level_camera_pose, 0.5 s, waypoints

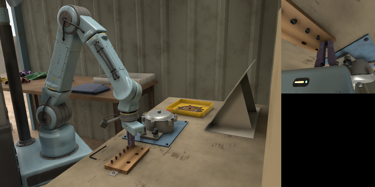R -54 373 764, 0 100 0, -47 0 89, 7. Base. Camera 405, -1 24 97, 100 4 0
R487593441500600500453500589007 B500500500

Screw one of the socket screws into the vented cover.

R493577449494600504430493571000
